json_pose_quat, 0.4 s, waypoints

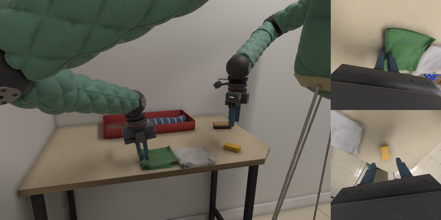R 426 -63 124, 0 0 -100, 29 -96 1, 56. L 579 262 18, -8 -13 -99, -46 -87 15, 10. Base. Camera -55 697 417, 73 -62 -28, -65 -76 0
{"right": {"position": [0.426, -0.063, 0.124], "rotation": [0.002, 0.989, 0.148, 0.001], "gripper": 0.056}, "left": {"position": [0.579, 0.262, 0.018], "rotation": [0.073, 0.968, -0.241, -0.021], "gripper": 0.010}, "base": [0.000, 0.000, 0.000]}

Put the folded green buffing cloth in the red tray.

{"left": {"position": [0.577, 0.261, 0.018], "rotation": [0.075, 0.968, -0.241, -0.017], "gripper": 0.005}}
